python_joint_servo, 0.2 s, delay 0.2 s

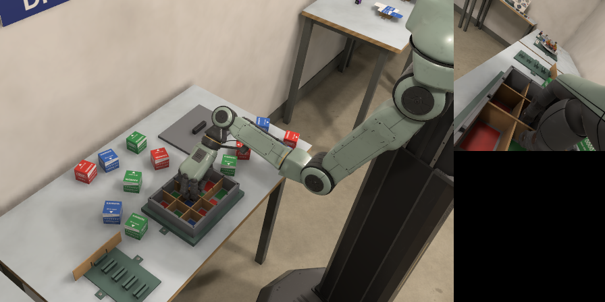R joints 74 18 81 45 -95 -81, 364 -423 42, 13 5 -99, 97 22 14, 2, tips 19 43 149, 31 63 150, 8 65 149, -14 52 68. Torso joints 699. Base. Camera 987 362 1189, -50 -53 -69, -78 62 9
arm.servo_j([1.287, 0.306, 1.416, 0.788, -1.653, -1.409])
arm.gripper.move(0.002)
arm.move_thumb(0.019, 0.043, 0.149)
arm.move_index(0.031, 0.063, 0.150)
arm.move_middle(0.008, 0.065, 0.149)
arm.move_ring(-0.014, 0.052, 0.068)
torso.move(0.699)
base.move(0.000, 0.000, 0.000)

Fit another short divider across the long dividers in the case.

arm.servo_j([1.288, 0.305, 1.431, 0.788, -1.662, -1.400])
arm.gripper.move(0.022)
arm.move_thumb(0.019, 0.033, 0.149)
arm.move_index(0.031, 0.078, 0.151)
arm.move_middle(0.008, 0.076, 0.150)
arm.move_ring(-0.014, 0.051, 0.074)
